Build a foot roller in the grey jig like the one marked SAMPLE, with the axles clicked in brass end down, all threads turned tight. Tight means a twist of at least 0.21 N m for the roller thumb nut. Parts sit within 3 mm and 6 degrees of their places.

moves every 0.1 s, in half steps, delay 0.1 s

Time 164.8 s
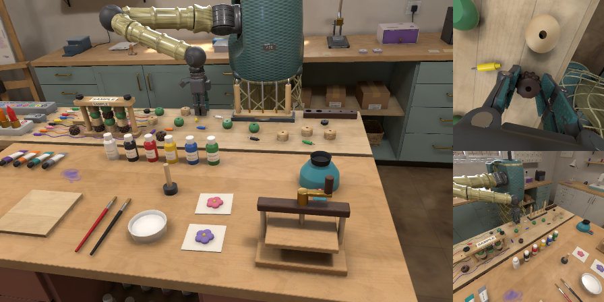C530 R464647599500600500518500598039e368555662

R502498498500500500490
R500500500
hold
hold
hold
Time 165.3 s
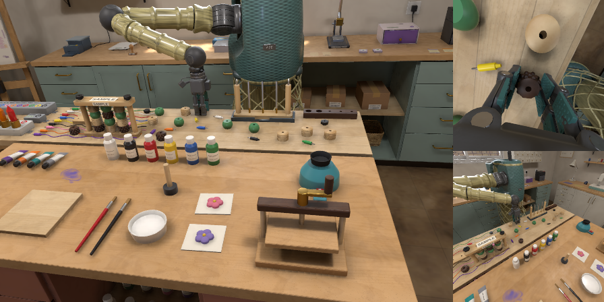C530 R464647599500600500518500598039e367555662

hold
R502484500
R504466498
R515442495
R527422495e511470485
R541410488e519454470
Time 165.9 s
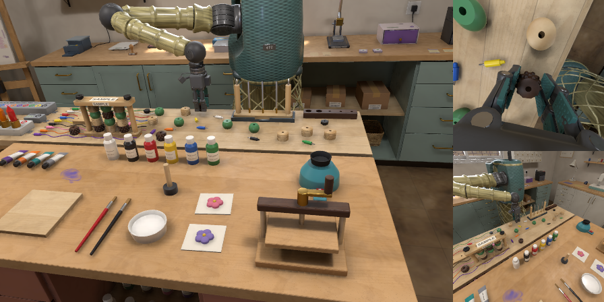C530 R465642599501600500519500598039e368553662

R554410485e528440455
R564412482e537430445
R568416480e544430442
R570420479e548434440
R574424479e552432441
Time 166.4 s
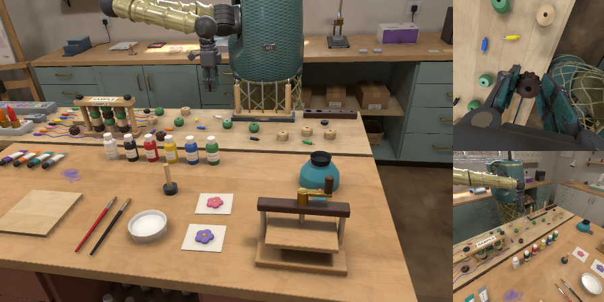C530 R478618595500600500519500598039e376537651

R581434478e560432437
R589446474e571434430
R597466473e578442423
R601480470e584450420
R603492470e588460420
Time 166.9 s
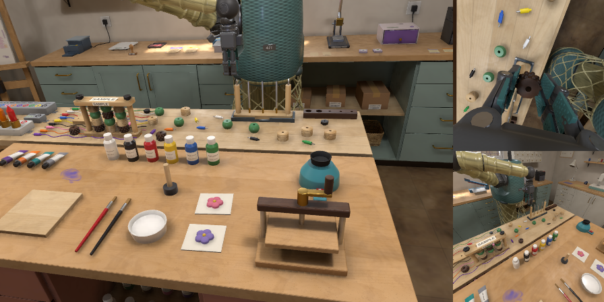C530 R502600588500600500518500598039e394518632

R603498470e590468422
R605502470e594474425
R601502470e593480431
R589504474e582486444
R572502479e566490458
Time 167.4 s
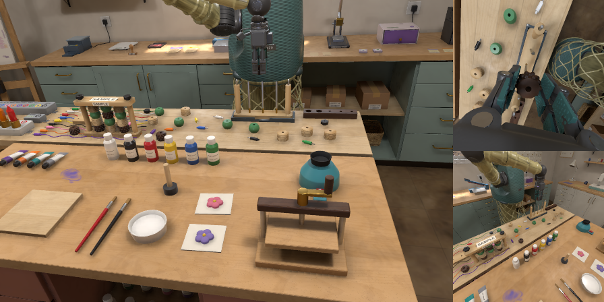C530 R528599581499600501518500598039e419509611

R550500485e545494472
R529500491e524498484
R515502495e513500491
R508502497e507500495
Re502500498
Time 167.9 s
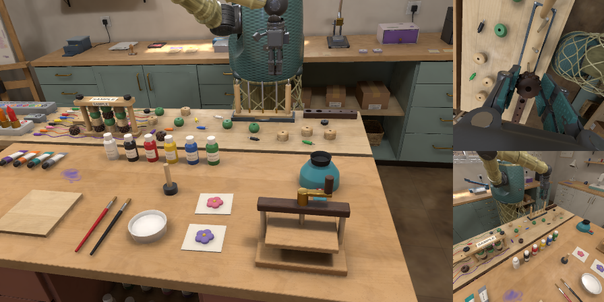C530 R543599576500600500518500598039e431507604

hold
hold
hold
R500510502
R500522502
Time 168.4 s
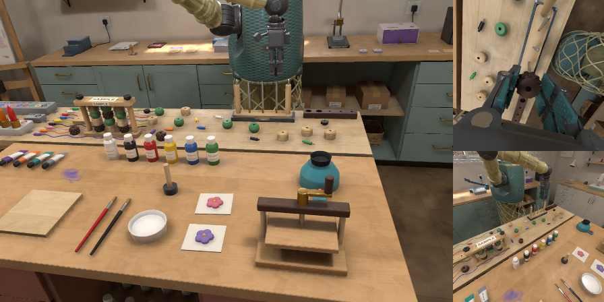C530 R543599576500600500518500598039e431507604

R500530502
R500532500e503514488
R500530500e503516488
R500526502e503512492
R502528502e505512490
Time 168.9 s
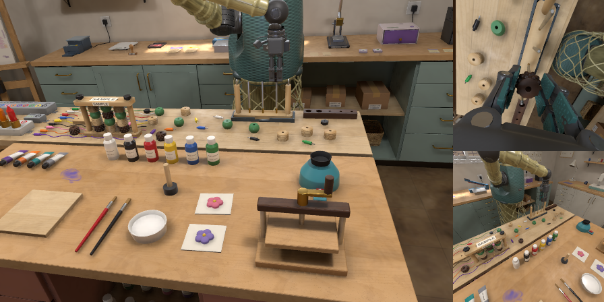C530 R543607576500600500519500598039e432510602

R502536500e505516486
R500552500e508522483
R500568500e510528477
R500574500e512532475
R500570500e512532477
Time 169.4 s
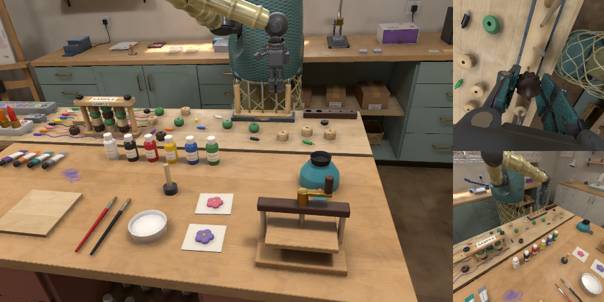C530 R543617577500600500519500598039e434515597

R500554500e510526483
R500534500e507516489
Re503508494
R500504500500500500519
hold
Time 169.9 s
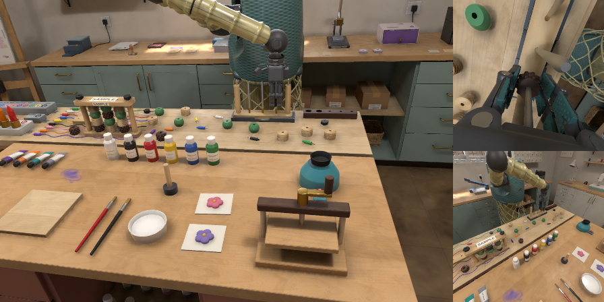C530 R543632576500600500519500598039e436521593

hold
hold
hold
hold
hold
